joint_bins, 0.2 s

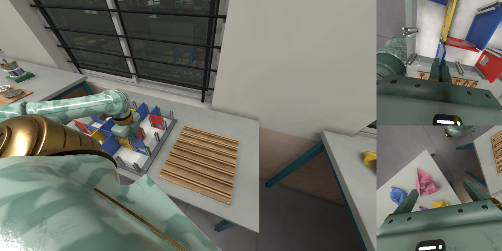R joints 115 -20 68 96 3 154 30, 403 -412 460, 0 0 -100, 0 100 0, 110. L joints 117 117 -127 133 100 -98 -20, 237 459 121, 1 0 -100, 94 35 0, 3. Torso joints 325. Base. Head 41 48. Camera 131 51 592, 51 44 -74, 65 -76 0

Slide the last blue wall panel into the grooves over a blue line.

128 128 128 128 128 128 128 255 118 119 115 121 107 157 122 1 128 128 128 128 128 128
